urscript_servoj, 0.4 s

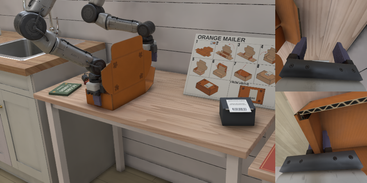R joints -35 30 -37 100 -1 -55 71, 36 -221 805, 0 0 -100, 40 92 0, 12. L joints -30 -3 -16 111 -13 -82 -10, 194 133 892, 2 5 -100, 41 91 5, 74. Torso joints 618. Base. Camera 572 -1533 1395, -24 90 -36, 97 24 -6
servoj([-0.6152, 0.5262, -0.6512, 1.7492, -0.0255, -0.9607, 1.2389]) # right
rq_move(223) # right
servoj([-0.5171, -0.0570, -0.2707, 1.9315, -0.2320, -1.4354, -0.1805]) # left
rq_move(56) # left
set_torso([0.618])
set_base([0.000, 0.000, 0.0000])

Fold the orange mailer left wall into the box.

servoj([-0.6069, 0.5191, -0.6545, 1.7322, -0.0262, -0.9581, 1.2356]) # right
servoj([-0.5843, -0.1303, -0.4178, 1.9840, -0.3378, -1.4777, -0.0974]) # left
rq_move(55) # left
set_base([0.000, 0.000, 0.0004])
